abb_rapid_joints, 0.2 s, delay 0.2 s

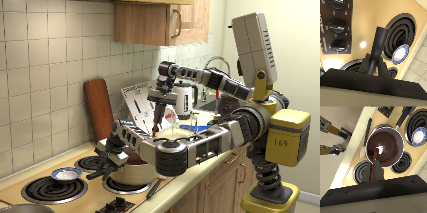R joints 105 -2 -80 75 -79 90 -56, 417 123 242, 6 21 -98, 70 69 19, 9. L joints 67 80 -68 109 -108 71 122, 465 402 93, 41 4 -91, 91 2 42, 23. Torso joints 466. Base. Camera -375 1341 673, 52 -81 -25, -83 -55 4
T_ROB_R: MoveAbsJ [104.9,-2.1,-80.3,74.8,-78.7,90.1,-56.1], vmax, fine, tool0;
T_ROB_R: g_MoveTo 8.7;
T_ROB_L: MoveAbsJ [66.9,80.2,-67.7,109.2,-108.0,70.5,122.1], vmax, fine, tool0;
T_ROB_L: g_MoveTo 22.9;
Set_torso [465.9];
Set_base [0.0,0.0,0.0];

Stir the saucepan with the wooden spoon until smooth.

T_ROB_R: MoveAbsJ [103.8,-7.6,-78.8,71.7,-77.9,86.9,-54.0], vmax, fine, tool0;
T_ROB_R: g_MoveTo 0.0;
T_ROB_L: MoveAbsJ [66.9,80.2,-67.7,109.2,-108.1,70.5,122.4], vmax, fine, tool0;
T_ROB_L: g_MoveTo 17.3;
Set_base [-0.1,0.0,0.0];
